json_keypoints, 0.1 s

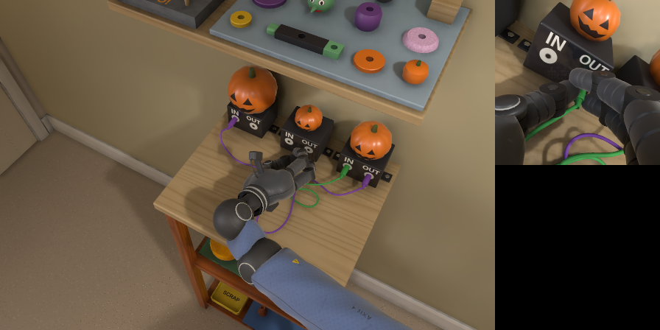R 993 -37 50, 90 -24 -37, -5 -88 46, 0, tips 0 -9 176, 15 1 176, -15 15 179. Base. Camera 415 -138 864, 53 21 -82, 32 -95 -3
{"arm": {"points": [885.2, -8.2, 93.9, 993.5, -28.3, 45.2, 992.5, -46.0, 54.5], "thumb": [0.0, -9.5, 175.7], "index": [15.2, 0.9, 176.0], "middle": [-15.2, 15.3, 179.1]}, "base": [0.0, 0.0, 0.000]}

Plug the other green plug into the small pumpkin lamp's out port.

{"arm": {"points": [890.1, -10.2, 93.1, 998.6, -29.7, 44.7, 997.7, -47.6, 54.1], "thumb": [0.0, 1.0, 170.7], "index": [15.2, -3.6, 173.5], "middle": [-15.2, 1.3, 173.5]}, "base": [0.0, -0.1, 0.000]}
